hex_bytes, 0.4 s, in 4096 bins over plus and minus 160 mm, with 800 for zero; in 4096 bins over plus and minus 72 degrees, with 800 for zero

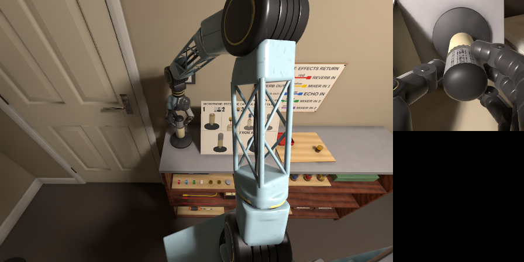R -87 624 678, 0 100 1, -97 -1 25, 44, tips 0 -27 175, 30 22 176, 0 40 179, -30 22 176. Camera 1623, 0 72 70, 100 0 0

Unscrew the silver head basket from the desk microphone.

7D581A80C80C80539ACED8008008008008008008007E77EE8007F3802
